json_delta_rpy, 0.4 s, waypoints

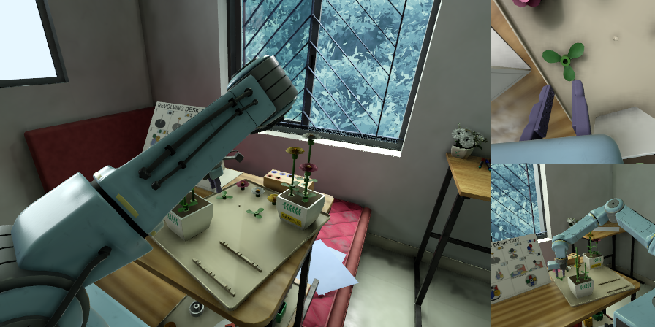R 604 179 835, 16 -8 -98, -39 -92 1, 26. Camera 42 -266 1232, 79 47 -40, 52 -86 0

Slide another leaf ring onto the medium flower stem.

{"arm": {"position": {"x": 2.5, "y": -3.8, "z": -3.7}, "rotation": {"roll": 0.7, "pitch": 0.3, "yaw": 0.4}}}
